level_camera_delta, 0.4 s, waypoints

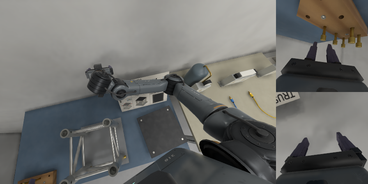R -208 454 308, -32 63 71, -94 -16 -28, 94. L -673 763 -314, -54 62 57, -72 0 -69, 34. Base. Camera 1612, 0 93 36, 100 0 0

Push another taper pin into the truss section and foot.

R500500500 L500521500500499501500 B500500500
